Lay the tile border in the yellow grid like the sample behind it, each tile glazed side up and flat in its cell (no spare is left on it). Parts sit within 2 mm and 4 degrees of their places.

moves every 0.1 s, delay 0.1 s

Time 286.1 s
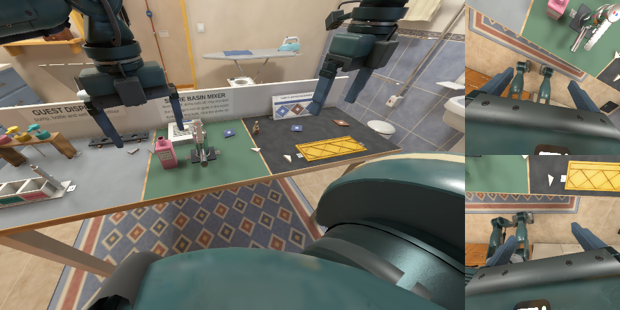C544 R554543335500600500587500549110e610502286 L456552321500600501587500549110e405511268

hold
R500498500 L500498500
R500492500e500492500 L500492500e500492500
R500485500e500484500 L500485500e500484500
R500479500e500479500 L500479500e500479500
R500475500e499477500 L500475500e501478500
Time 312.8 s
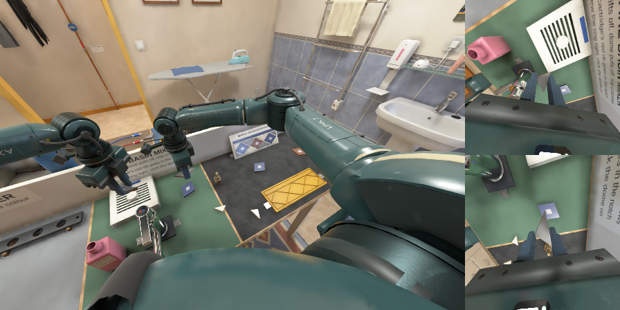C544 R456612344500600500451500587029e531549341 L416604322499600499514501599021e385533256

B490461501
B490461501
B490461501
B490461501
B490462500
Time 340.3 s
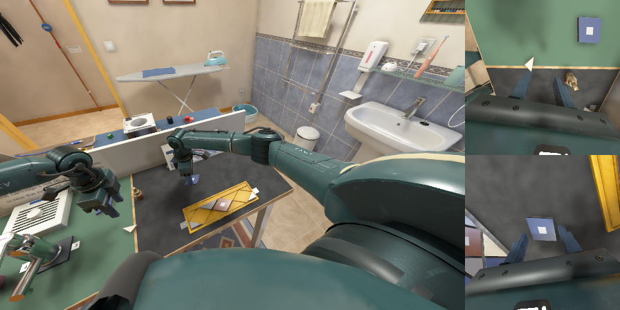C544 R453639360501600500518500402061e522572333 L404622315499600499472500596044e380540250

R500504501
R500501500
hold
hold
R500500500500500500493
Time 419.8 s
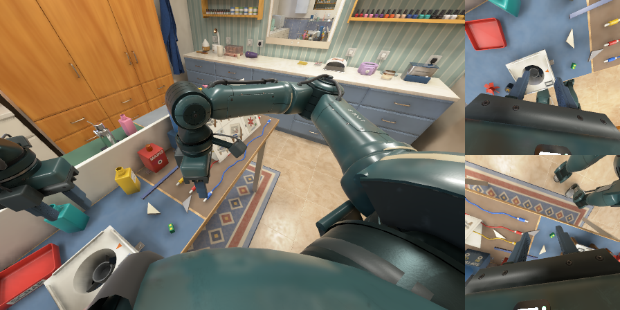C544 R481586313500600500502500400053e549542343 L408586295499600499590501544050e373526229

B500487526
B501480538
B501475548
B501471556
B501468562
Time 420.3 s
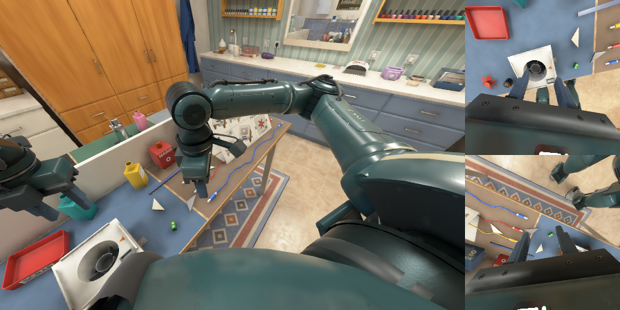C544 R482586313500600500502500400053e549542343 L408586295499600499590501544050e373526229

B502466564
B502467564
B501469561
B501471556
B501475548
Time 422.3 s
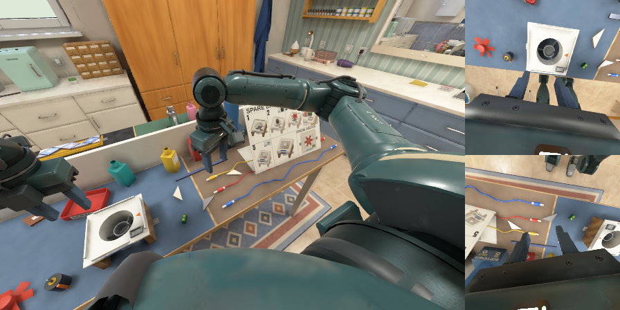C544 R488586333500600499435499424053e561543342 L408586295499600499590501544050e373526229

R513502542500543500500
R513507541501542500500
R513513539501542500500
R512520536501542500500
R511526532500542500500
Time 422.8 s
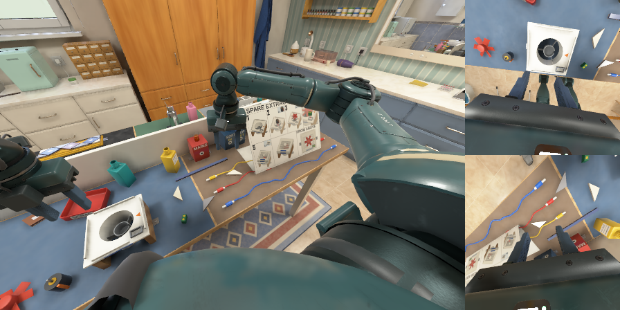C544 R495589354500600500401500488053e568544341 L408586295499600499590501544050e373526229

R509533526500542500500e502509499
R507537521501543500500
R505539516501543500500
R504541512501542500500
R503542508501541500500
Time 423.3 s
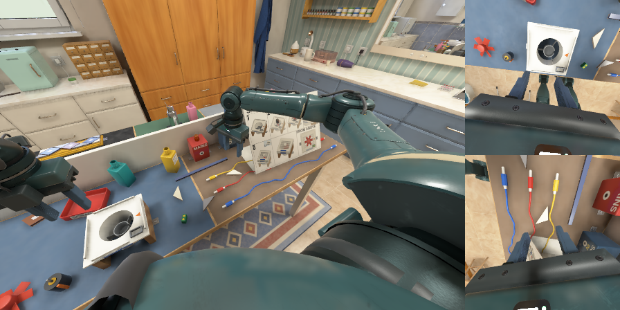C544 R499609368500600499429500571053e568550340 L408586295499600499590501544050e373526229

R502541505501540500500
R501536503500536500500e497513498
R501530502500530500500
R500523501501523500500
R500516500501516500500
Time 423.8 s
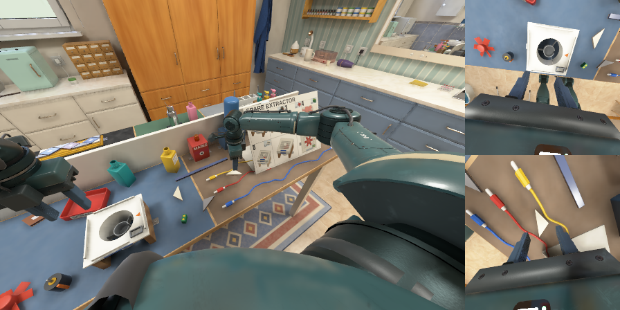C544 R500629371500600500489501599053e566559339 L408586295499600499590501544050e373526229

R500508500500509500500
hold
hold
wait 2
R501508500500498500493
R502515500500497500500
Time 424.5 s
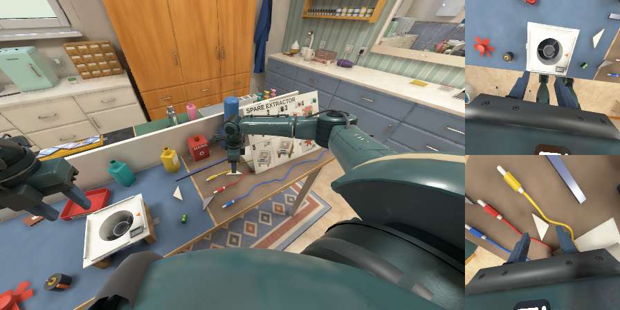C544 R500632371500600500500500600053e565561339 L408586295499600499590501544050e373526229

R502517500500497500493
R501514501500498500495
R500512500
R500508500
R501504500
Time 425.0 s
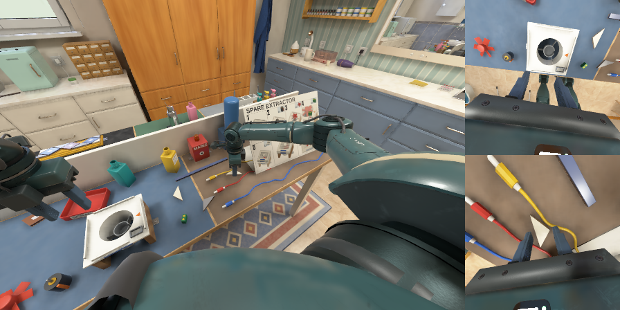C544 R501640371500600500496500600041e564565338 L408586295499600499590501544050e373526229

hold
R500500500
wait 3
R500501500500499500493
hold
hold
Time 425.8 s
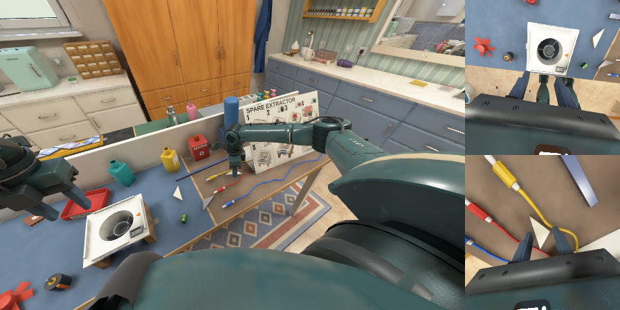C544 R501641371500600500496500600039e564565338 L408586295499600499590501544050e373526229

R500500500500500500493
hold
R500500500500500500493
hold
R500500500500500500493
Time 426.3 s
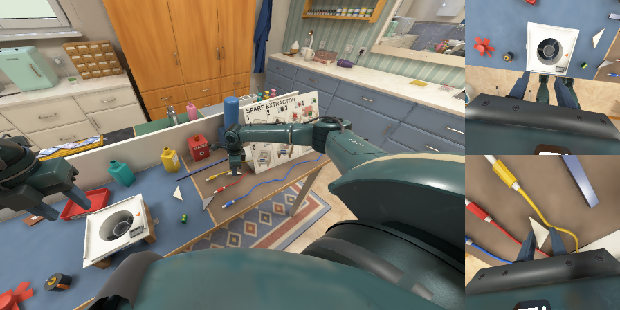C544 R501642371501600500495500600029e564565338 L408586295499600499590501544050e373526229

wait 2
R500485500500496500500 L509500512
R499469500500490500500 L518500525
R499458502500478500500 L525500535500501500500
R498452502500467500500e506476504 L529501540
R495447502499462500500e501474505 L531501542
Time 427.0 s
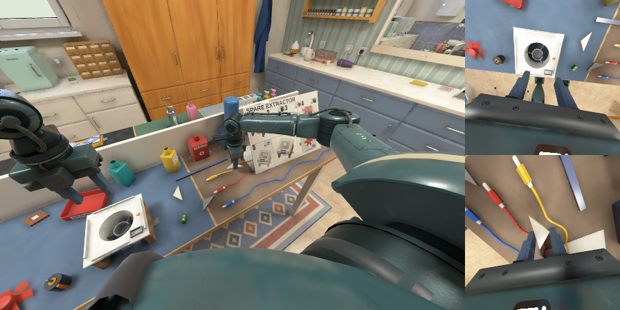C544 R501627371500600500471500596029e566560339 L416586307499600499590501543050e377525241

R492448502499461499500 L531502543
R486451504500461499500 L531508542501501500500
R478455506500461500500 L529516540
R466472508499461500500 L525526535
R458493510499461500500 L521536530500501500500
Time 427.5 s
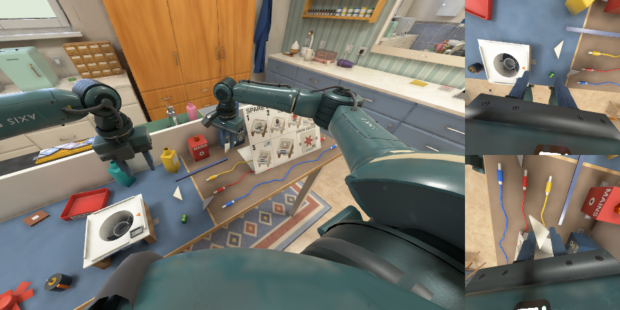C544 R492601374500600500413500550029e562549342 L433591330499600499591501542050e393528265

R463519510500461500500 L515544523e524522522
R473538508501461500500 L511549517
R484547504501462500500e480516498 L508550512
R491548502500464500500 L505550507501501500500
R496543501500469500500 L502545504
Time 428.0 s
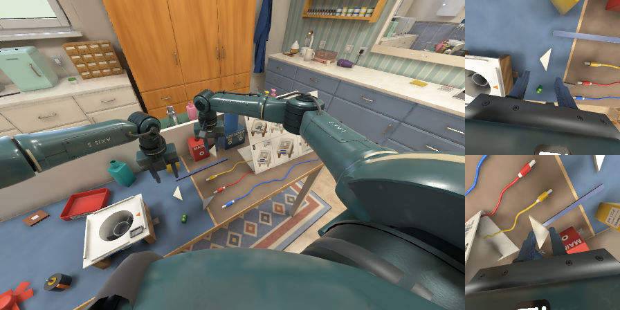C544 R477616377501600500402501479029e543553343 L440616340499600499591501541050e406541276

R499535500500475500500 L502537502
R501519500500486501500 L501528501
L500520500
R500500500 L499511500
hold
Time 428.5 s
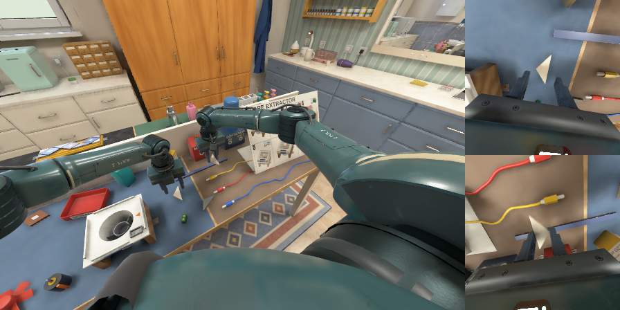C544 R476628377500600500413500451029e540559341 L441633341499600499591501540050e410552278

hold
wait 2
L499507501500497500494
L498515502500495500500
L498517502500496500500
L498514502500497500497
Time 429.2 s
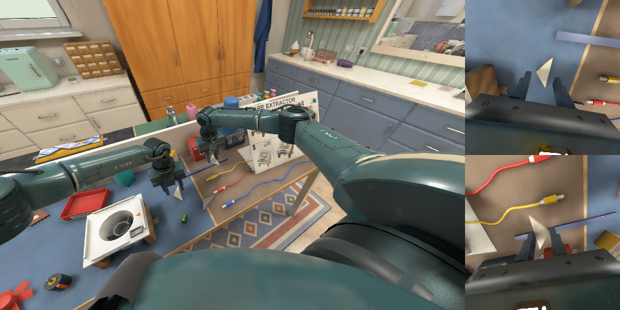C544 R476628377500600500413500451029e540559341 L440637341499600499590501544044e412555278

L499512501500498500500
L499509500
hold
L500501500
hold
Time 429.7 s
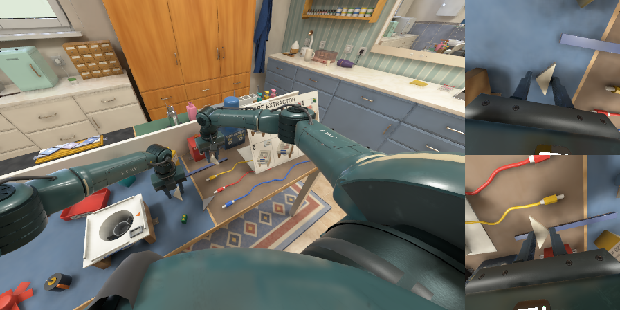C544 R476628377500600500413500451029e540559341 L440642342499600499588501547041e413558278

hold
L500500500500500500493
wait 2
L500500500500500500493
hold
L500500500500500500493
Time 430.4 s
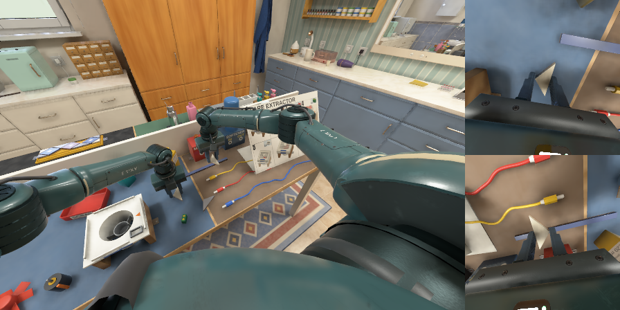C544 R476628377500600500413500451029e540559341 L440642342499600499588501547029e413558278

hold
L500500500500500500493
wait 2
L500487500500495500500
R500498500 L500475500500488500500
R500486500 L500469500500476500500
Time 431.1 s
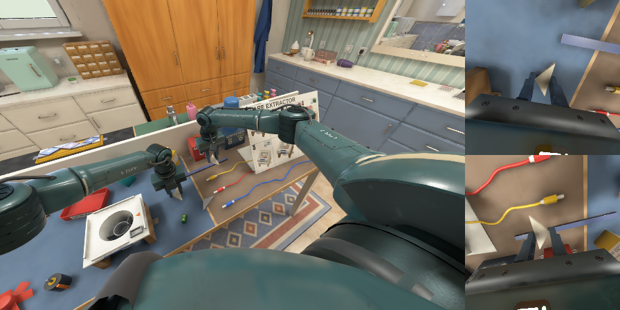C544 R476628377500600500413500451029e540559341 L440640342499600499587501549028e413557278

R500473500 L500468500500464500500
R500461500 L500467500500459500500
R500454499 L499468499500458500500
R499451498e503475503 L498468498499458500500e494477499
R499451496500500499500 L498467498499458500500
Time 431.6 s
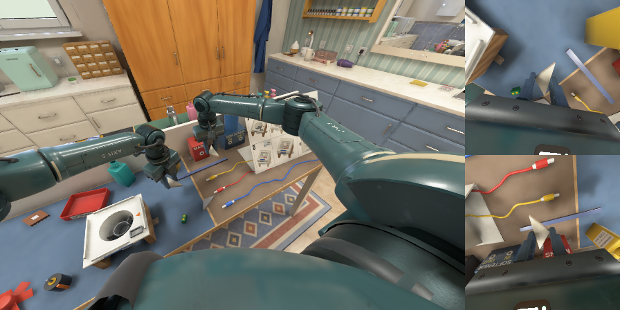C544 R476612377499600500413499451029e542552343 L439622342499600500540500592028e408547277

R499451494 L497467498500458501500
R499452492 L497468498500458501500
R498453487 L496468497500458500500
R497458479 L495468496500458500500
R495472469e505485499 L493469494500458500500
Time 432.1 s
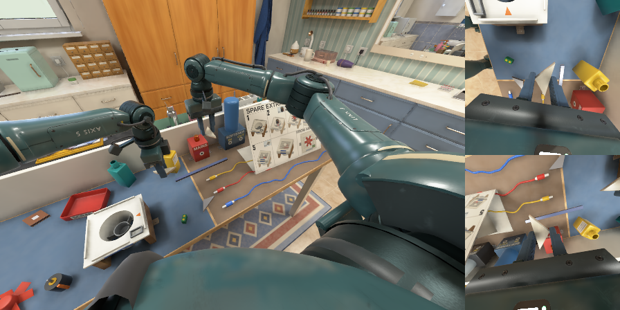C544 R476587374500600500413500451029e543540343 L438606341499600500469500595028e405535275

R494487462 L492470493500458500500
R494496464 L488472491499458501500
R495499470 L485476488499458501500e490479486
R497500483 L481484484500458500500e485481482
R499500495 L477491481500458500500
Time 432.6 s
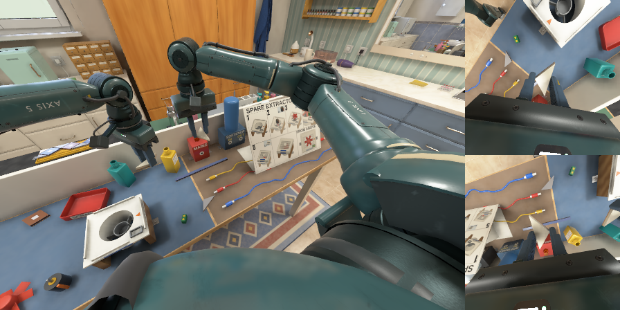C544 R473577355501600500413501451029e545536343 L432588336499600499407499536028e400523269

L476497480500459500500
L478500481500462501500
R500500500 L481500483499467501500
L485499487500474500500
L491500492500485500500
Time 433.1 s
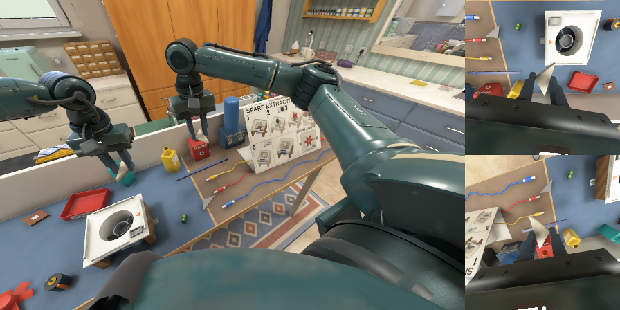C544 R473577353501600500413501451029e545536343 L421586325499600500407499464028e391518258

hold
hold
hold
hold
B501502502
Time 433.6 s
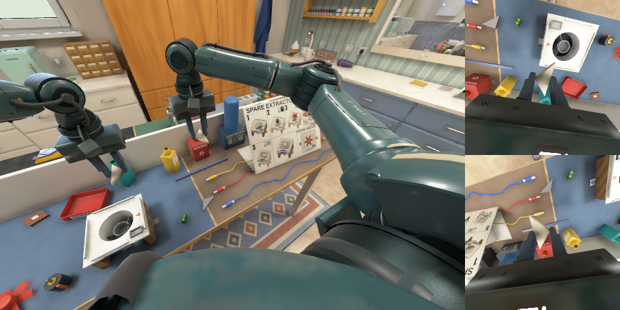C544 R472577353501600500413501451029e545536343 L418586323499600499412499452028e389517256

B501505506
B502508511
B503511516
B504514520
B505516524
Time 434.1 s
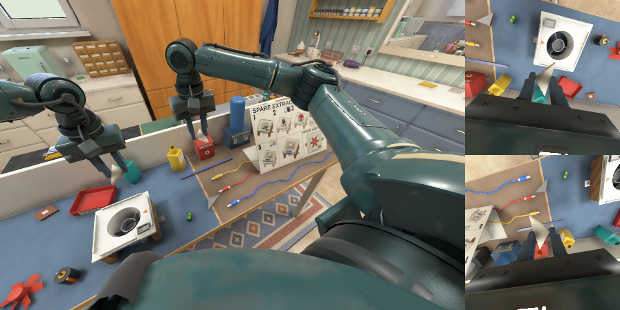C544 R472577353501600500413500451029e545536343 L418586323499600500412499452028e389517256

B506519529
B507522533
B507525536
B507527539
B508530542
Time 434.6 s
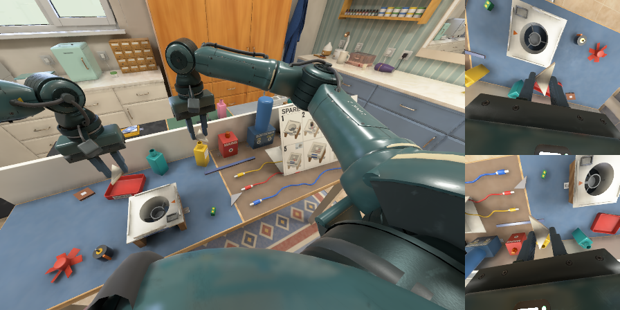C544 R472577353501600500413501451029e545536343 L418586323499600500412499452028e389517256

B509532546
B509533548
B509534550
R501500500500500501500 B509536552
B510537554
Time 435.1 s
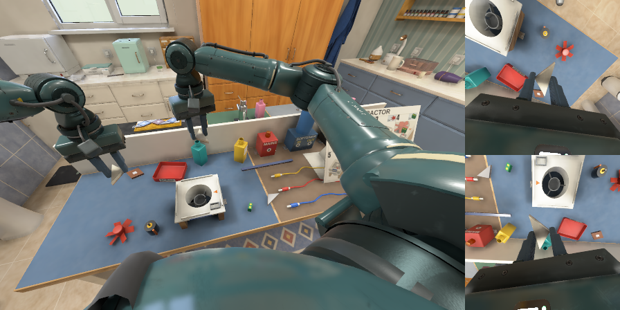C544 R473577353501600500413501451029e541536343 L418586323499600500412499452028e387518253

B510538555
B510539556
R500499499 B510539557
B510539557
B510539556
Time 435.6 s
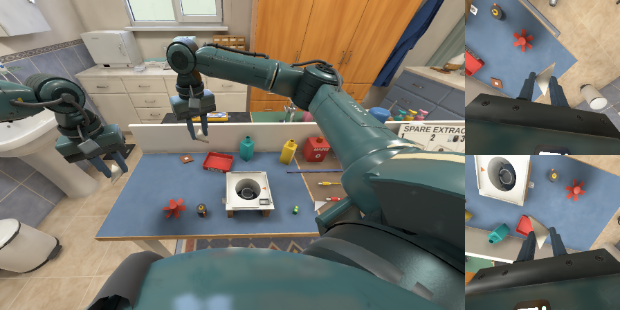C544 R473577354500600500413500451029e545536343 L418586323499600500412499452028e389517256

B510539555
B510538555
B510536554
B509535552
B509534549
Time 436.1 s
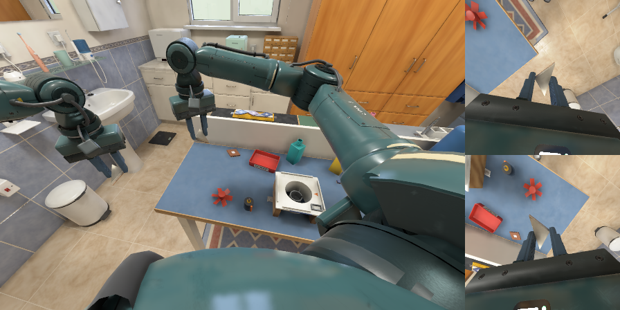C544 R473577353500600500413500451029e545536343 L418586323499600500412499452028e389518256

B509533547
B509531545
B508528541
B507526538
B506524535
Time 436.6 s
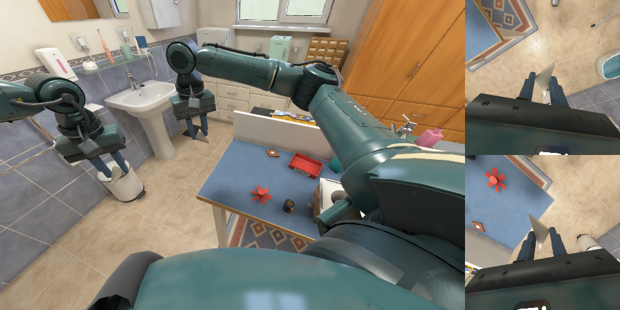C544 R473577353500600500413500451029e546536343 L418586323500600500412499452028e389518256

B506521531
B506518527
B505516522
B504513518
B503509514
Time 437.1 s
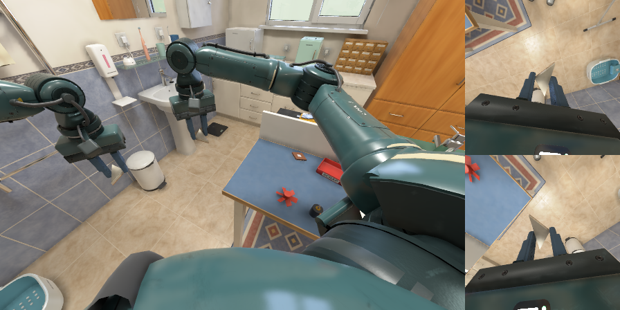C544 R473577353500600500413500451029e545536343 L418586323499600500412499452028e389518256

B502506510
B501503505
hold
B502502497
B504504493
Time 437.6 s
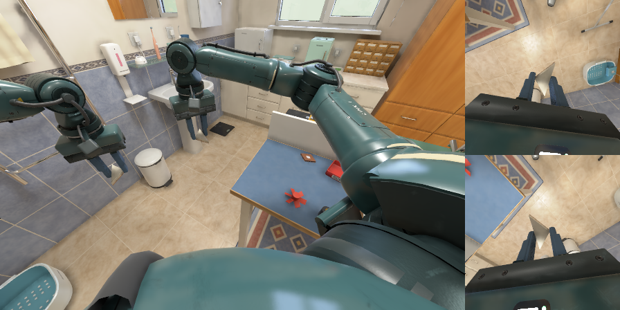C544 R473577353500600500413500451029e545536343 L418586323499600500412499452028e389518256

B506506490
B509508488
B511510485
B513511482
B515513479
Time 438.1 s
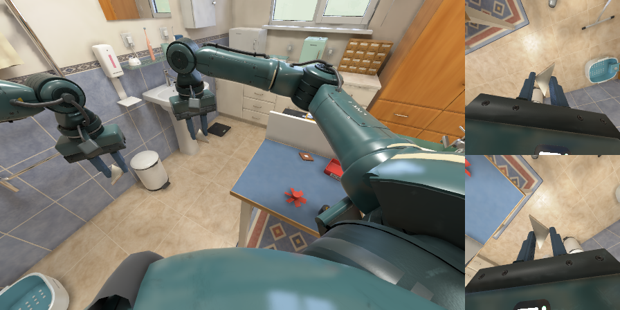C544 R473576353500600500413500451029e545536343 L418586323499600500412499452028e389517256

B517515476
B519516472
B522518469
B524520467
B525521465
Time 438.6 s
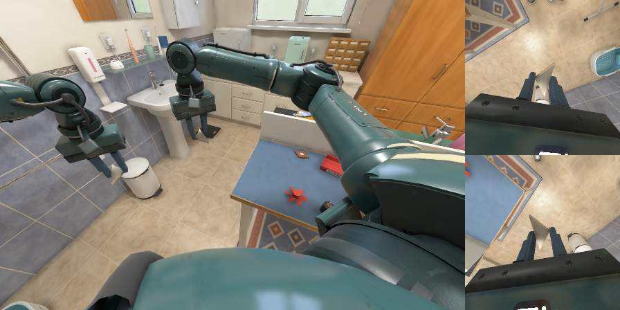C544 R472576354500600500413500451029e545536343 L418586323499600500412499452028e389518256

B527522462
B529524460
B531525457
B533527454
B534528452
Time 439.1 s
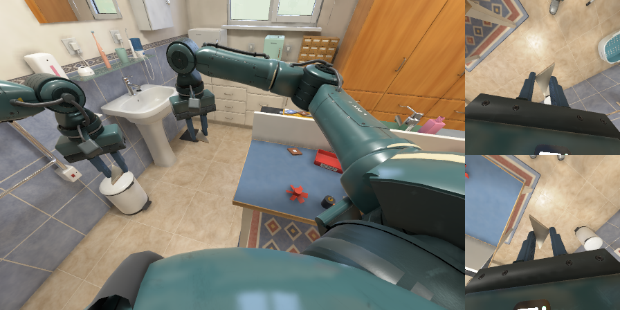C544 R473576354500600500413500451029e545536343 L418586323499600500412499452028e389517256

B536529451
B537530449
B539531447
B540532445
B541533443
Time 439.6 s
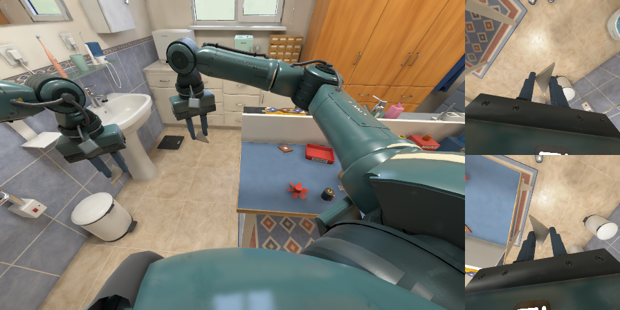C544 R473576354500600500413500451029e545536343 L418586323499600500412499452028e389518256

B542533442
B543534440
B544535439
B545536438
B546536438
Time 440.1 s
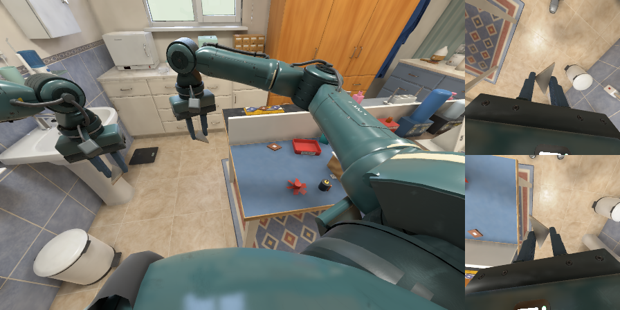C544 R473576353500600500413500451029e545536343 L418586323499600499412499452028e389518256

B546536437
B546536436
B547537435
B547537435
B547537436
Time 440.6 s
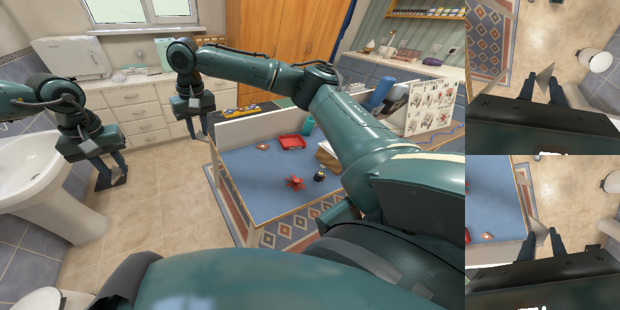C544 R473576354500600500413500451029e545536343 L418586323499600499412499452028e389518256

B547537436
B548537435
B547537435
B546537436
B546536437
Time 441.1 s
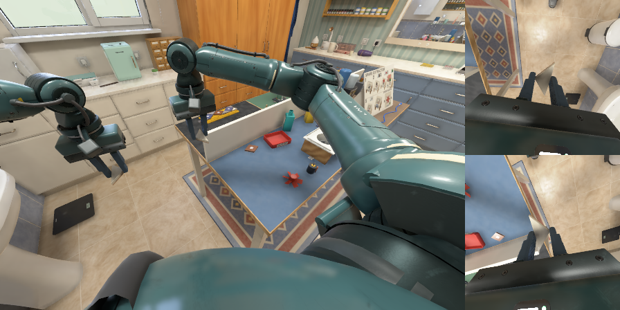C544 R473577353500600500413500451029e546536343 L418586323499600499412499452028e389518256

B546536438
B545535439
B544535440
B543534441
B541533442
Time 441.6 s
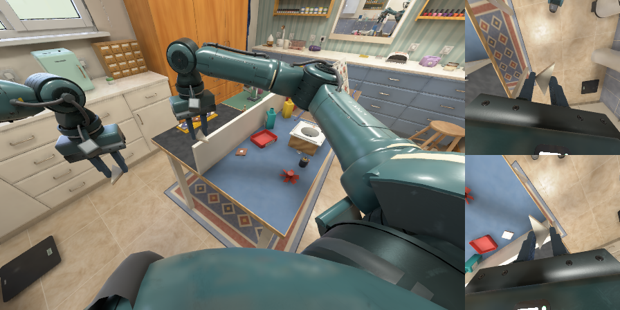C544 R473577353500600500413500451029e546536343 L418586323499600499412499452028e389518256

B540533443
B539532445
B539531447
B537530449
B535528451
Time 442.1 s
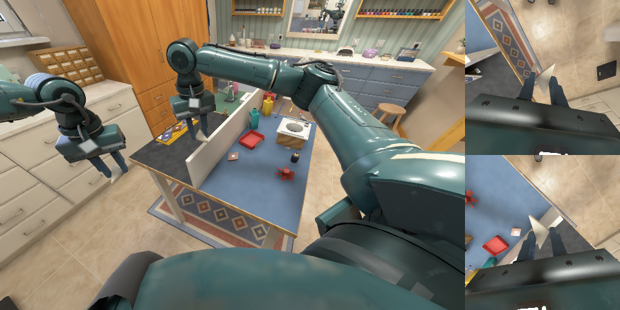C544 R473576354500600500413500451029e546536343 L418586323499600500412499452028e389518256

B534527453
B532526455
B530525458
B529524461
B527522463
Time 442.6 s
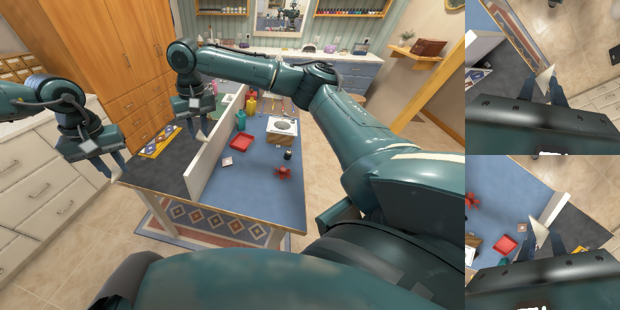C544 R473577353500600500413500451029e546536343 L418586323499600499412499452028e389517256

B525521465
B523519467
B521517470
B518516474
B516515477
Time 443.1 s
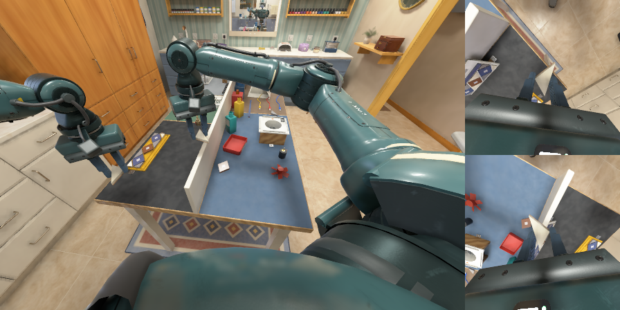C544 R473577353500600500413500451029e546536343 L418586323499600499412499452028e389518256

B515513479
B513510482
B510508486
B508507489
B506505491
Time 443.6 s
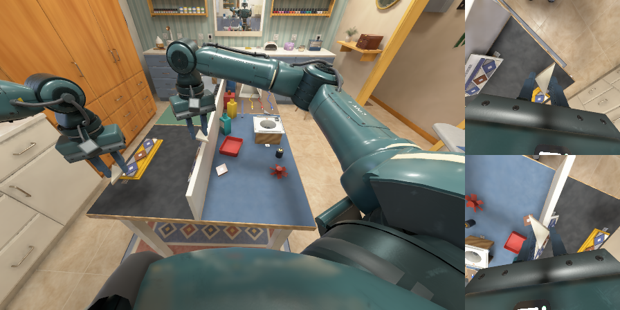C544 R473577353500600500413500451029e545536343 L418586323499600499412499452028e389517256

B503503494
B501502498
hold
hold
hold
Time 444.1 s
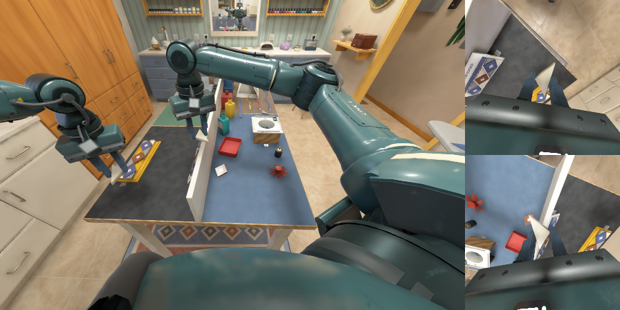C544 R473576353500600500413500451029e545536343 L418586323499600500412499452028e389518256

hold
B501501499
B502504497
B505508493
B508512488
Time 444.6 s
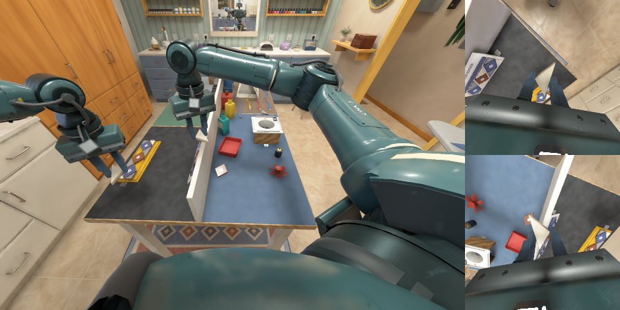C544 R472576353500600500413500451029e545536343 L418586323499600500412499452028e389518256

B512516484
B514519481
B517523478
B519526474
B521529471
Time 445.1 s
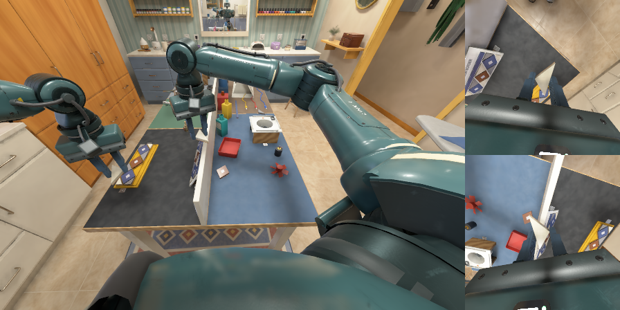C544 R472576353500600500413500451029e545536343 L418586323499600500412499452028e389517256

B522531469
B524533468
B525535466
B526536465
B527536464
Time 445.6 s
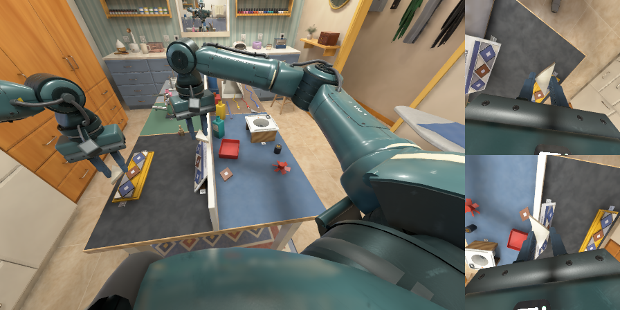C544 R472576354500600500413500451029e544536343 L418586323499600500412499452028e387517258

B527536464
B526535464
B525535465
B525534467
B524532469
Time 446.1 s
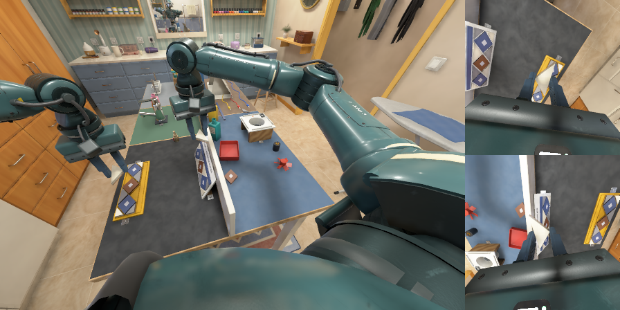C544 R473577353500600500413500451029e545536343 L418586323499600499412499452028e389518256

B522529471
B519527473
B517524476
B515521479
B512517483
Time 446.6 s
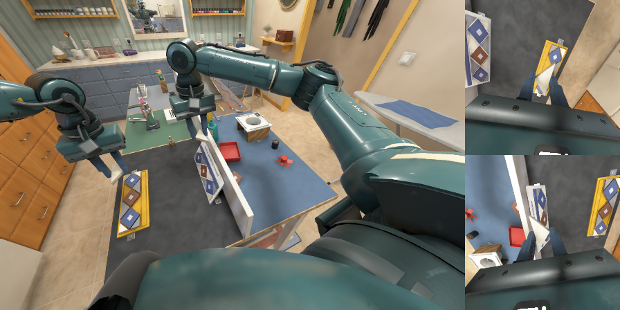C544 R473577353500600500413500451029e545536343 L418586323499600499412499452028e389518256

B509514487
B507510491
B504505495
hold
hold
